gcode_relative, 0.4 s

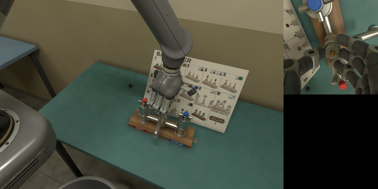R 507 -237 158, -1 0 -100, -97 23 1, 26, tips 0 -23 176, 30 18 177, 0 26 179, -30 17 177. Camera 72 -367 661, 62 34 -70, 49 -87 1

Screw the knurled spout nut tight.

G91 G1 X-0.5 Y0.2 Z0.0 A0.2 B-0.2 C-1.0 S25.0
M100 (thumb) 0.0 -7.4 1.5
M100 (index) 0.0 1.1 0.0
M100 (middle) 0.0 9.4 2.5
